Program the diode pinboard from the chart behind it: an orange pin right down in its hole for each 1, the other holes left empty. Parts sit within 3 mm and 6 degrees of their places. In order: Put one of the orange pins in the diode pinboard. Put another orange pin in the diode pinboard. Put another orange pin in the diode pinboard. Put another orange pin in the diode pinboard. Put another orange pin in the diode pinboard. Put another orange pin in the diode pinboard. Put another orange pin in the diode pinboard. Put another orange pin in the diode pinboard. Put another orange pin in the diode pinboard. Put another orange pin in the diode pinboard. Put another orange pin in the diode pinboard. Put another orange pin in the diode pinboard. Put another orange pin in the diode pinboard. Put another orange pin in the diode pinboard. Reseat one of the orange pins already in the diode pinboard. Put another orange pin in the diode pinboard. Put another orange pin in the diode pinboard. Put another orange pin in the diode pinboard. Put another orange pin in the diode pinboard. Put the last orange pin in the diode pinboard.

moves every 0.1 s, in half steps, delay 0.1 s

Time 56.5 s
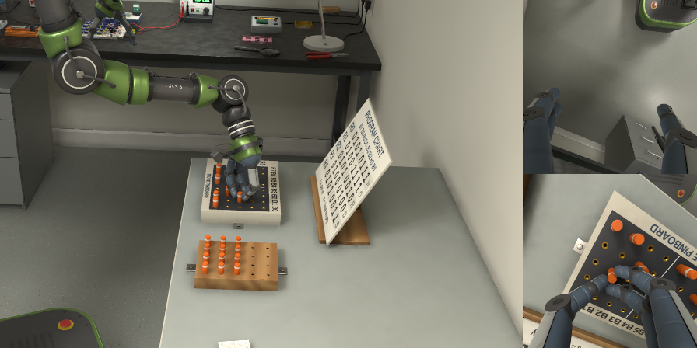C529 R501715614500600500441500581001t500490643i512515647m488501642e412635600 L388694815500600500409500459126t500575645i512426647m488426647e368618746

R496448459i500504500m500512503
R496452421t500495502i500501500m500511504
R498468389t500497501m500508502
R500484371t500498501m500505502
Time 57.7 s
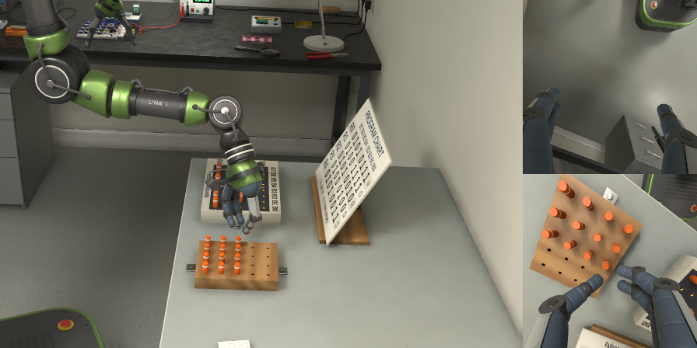C529 R501709570500600501441499581018t500482645i512518646m488517647e406637591 L388694815500600500409500459126t500575645i512426647m488426647e368618746

hold
hold
R498510498
R498522496t500504500i500496500m500496500
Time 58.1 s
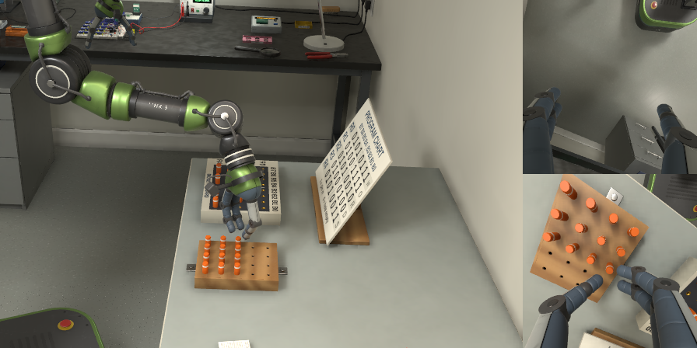C529 R501711569500600500441500581018t500482645i512518646m488517647e406637590 L388694815500600500409500459126t500575645i512426647m488426647e368618746

R498528496t500505500m500495500
R498526498t500505500i500495500m500495500
R498518498t500504500i500495500m500496500
R498512498t500502499i500499499m500498499
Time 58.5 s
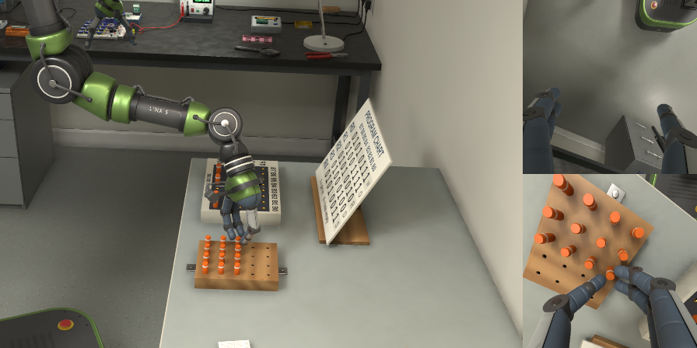C529 R501715569500600500441500581009t500487645i512514646m488513647e407637590 L388694815500600500409500459126t500575645i512426647m488426647e368618746

Rt500507497i500495498m500494498
R498500498t500509496i500494497m500493497
R498490498t500509497i500493498m500493498
R498480500i500491497m500495498
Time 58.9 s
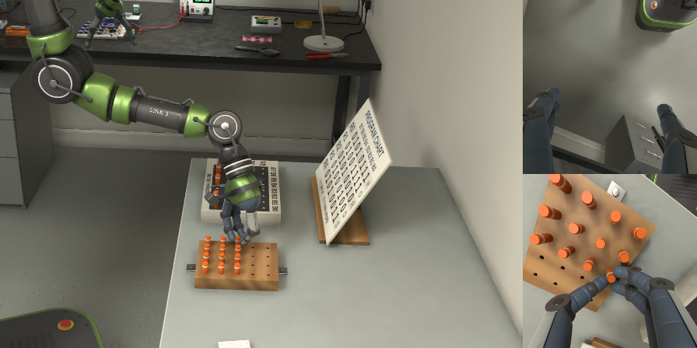C529 R501716569500600500441500581002t500491644i512513646m488507645e407636590 L388694815500600500409500459126t500575645i512426647m488426647e368618746

R498460500
R500444504t500508497i500488496m500497499
R499432524t500515492i500482492m500491496
R498434552t500519489i500478490m500488494
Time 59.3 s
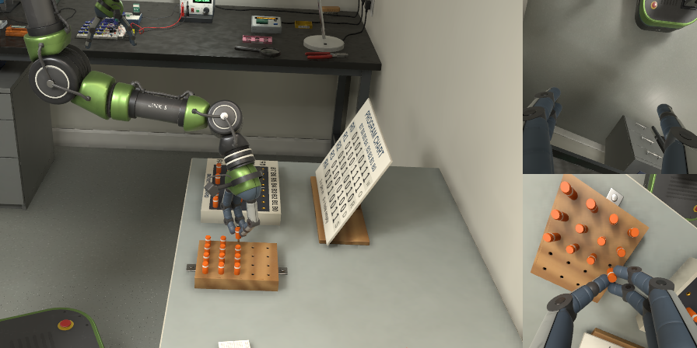C529 R501709569500600500441500581000t500492644i512513646m488503643e406637590 L388694815500600500409500459126t500575645i512426647m488426647e368618746

R498452588t500520489i500477489m500489494
R500472615t500518490
R500488633
R501496637i500476489m500492496
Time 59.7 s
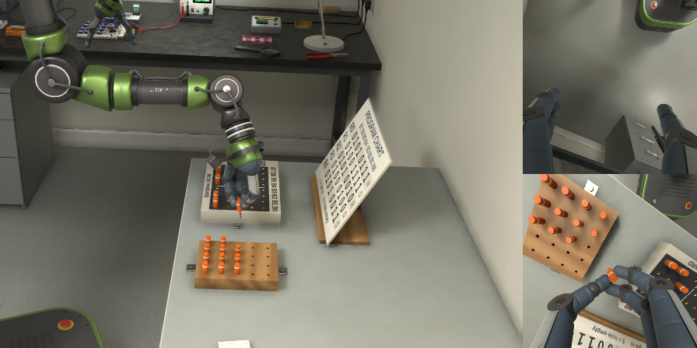C529 R501701584500600500441500581000t500494643i512513646m488500642e404637593 L388694815500600500409500459126t500575645i512426647m488426647e368618746

R499500639
R499500637
R499498637
R497500635
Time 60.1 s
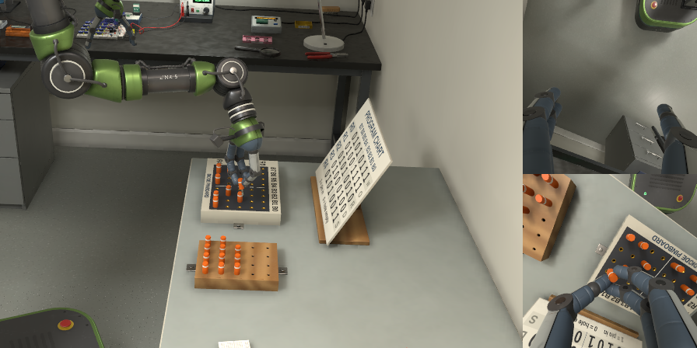C529 R501701609500600499441501581000t500494643i512513646m488500642e407636597 L388694815500600500409500459126t500575645i512426647m488426647e368618746

R498510629
R497522616
R499532582
R499534548
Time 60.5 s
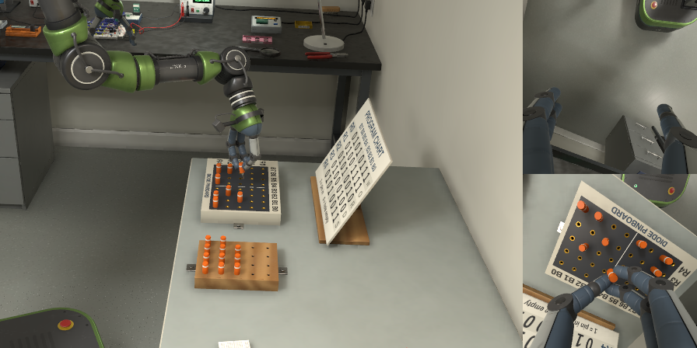C529 R501704630500600499441501581000t500494643i512513646m488500642e414634604 L388694815500600500409500459126t500575645i512426647m488426647e368618746

R500526518t500517492i500475488
hold
hold
hold
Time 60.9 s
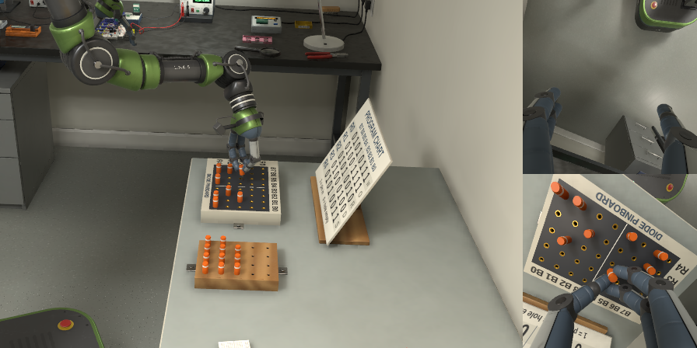C529 R501708635500600500441500581000t500493643i512513646m488499642e417633607 L388694815500600500409500459126t500575645i512426647m488426647e368618746

hold
R492506501
R488512503
R486518500
R492520499
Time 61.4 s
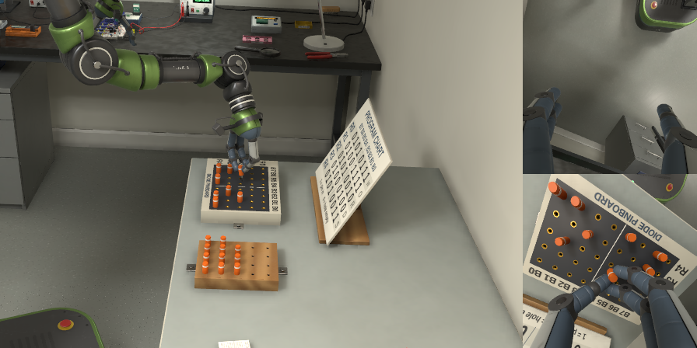C529 R500709635500600500441500581000t500494643i512513646m488499642e416633607 L388694815500600500409500459126t500575645i512426647m488426647e368618746

R500524496t500517491i500474487m500491496
R507528495
R507532493
R505536492
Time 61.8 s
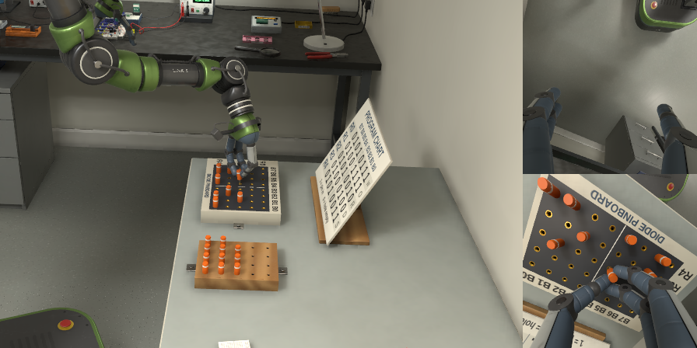C529 R500712635500600500441500580000t500494643i512513646m488499642e417633608 L387694815500600500409500459126t500575645i512426647m488426647e368618746

R503530494
Rt500513493i500480491m500494496
R498510496t500505498i500493498m500498499
R498504496t500499500i500501501m500501500
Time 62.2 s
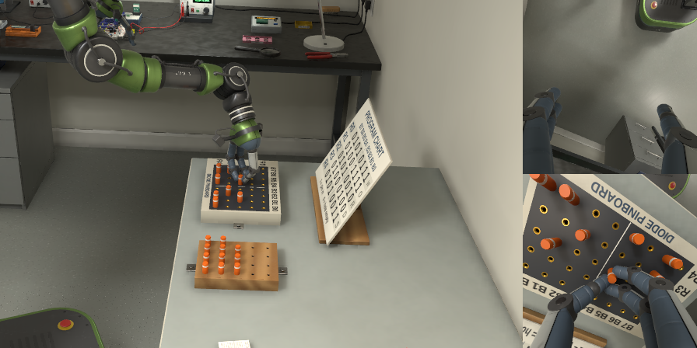C529 R501715635500600500441500581000t500493644i512512645m488499642e419632609 L387694815500600500409500459126t500575645i512426647m488426647e368618746

R498498496t500498500i500502501m500502500
R498486498t500497500i500503500m500503500
R498472498t500496500i500504500m500504500
R499456492t500493501i500506500m500512503
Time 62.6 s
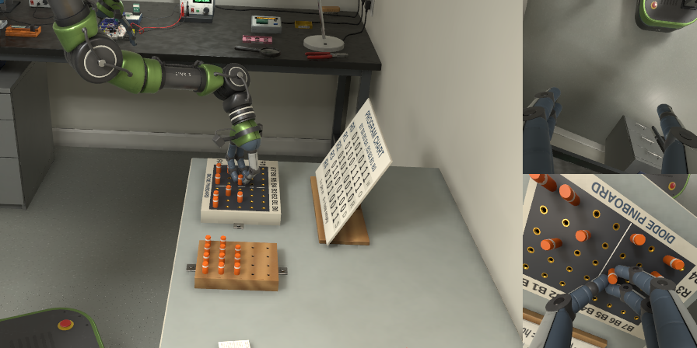C529 R501715635500600500441500581001t500490644i512515647m488501643e418632608 L388694815500600500409500459126t500575645i512426647m488426647e368618746

R498450464t500493501m500513503
R498452429i500501500m500512503
R499466397t500497501i500498500m500508502
R499482381t500498501i500497500
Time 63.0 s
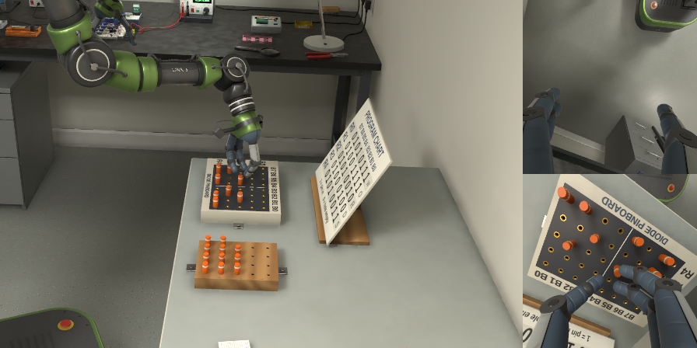C529 R501708630500600500441500581016t500483645i512520647m488513645e415634605 L388694815500600500409500459126t500575645i512426647m488426647e368618746

R500494373
R500498371
R498498371
R498500371m500501500
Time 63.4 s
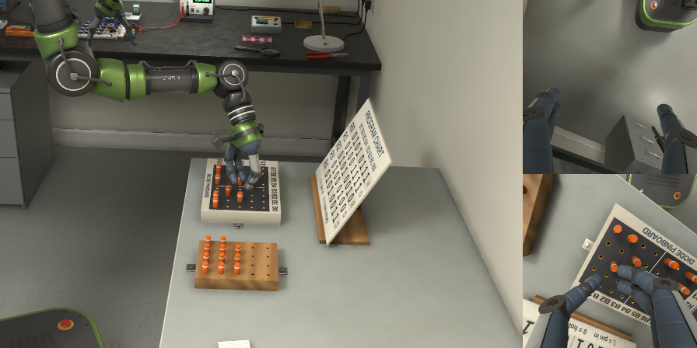C529 R501705610500600500441499581018t500482646i512518647m488517646e409636598 L388694815500600500409500459126t500575645i512426647m488426647e368618746

R498500371
R498500369
R498500369
R498502371
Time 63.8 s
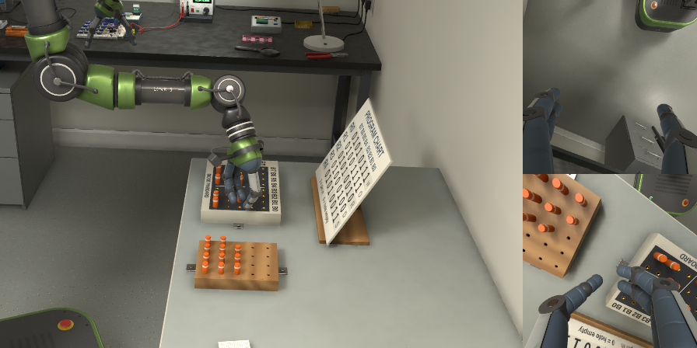C529 R501705588500600501441499581019t500482646i512518647m488517646e405637593 L388694815500600500409500459126t500575645i512426647m488426647e368618746

R499510379
R500518391
R498526421
R499526452
